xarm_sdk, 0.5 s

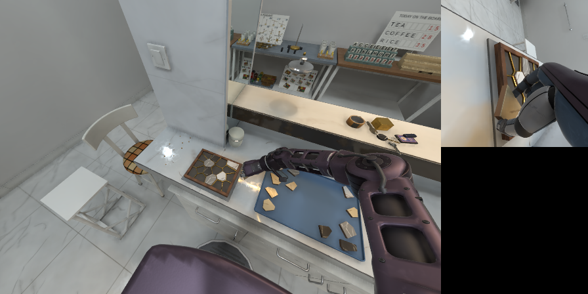R 470 52 68, 27 26 -93, -66 75 2, 23, tips 12 14 105, 13 63 106, 5 37 54, -8 36 49, -18 35 44. Base. Camera 121 29 687, 56 25 -79, 41 -91 0
arm.set_servo_cartesian([469.9, 52.1, 67.9, 178.9, 22.2, -138.9])
arm.set_gripper_position(247)
arm.move_thumb(12.3, 13.8, 104.6)
arm.move_index(12.9, 62.5, 105.5)
arm.move_middle(5.3, 37.1, 54.4)
arm.move_ring(-8.0, 35.6, 48.6)
arm.move_little(-18.1, 34.5, 43.9)
base.move(0.0, 0.0, 0.0)

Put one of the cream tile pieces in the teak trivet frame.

arm.set_servo_cartesian([402.6, 137.5, 62.0, 178.8, 22.3, -101.0])
arm.set_gripper_position(90)
arm.move_thumb(12.6, 22.7, 103.6)
arm.move_index(13.7, 54.4, 104.3)
arm.move_middle(5.2, 37.1, 54.9)
arm.move_ring(-8.1, 35.7, 48.5)
arm.move_little(-17.7, 34.8, 44.6)
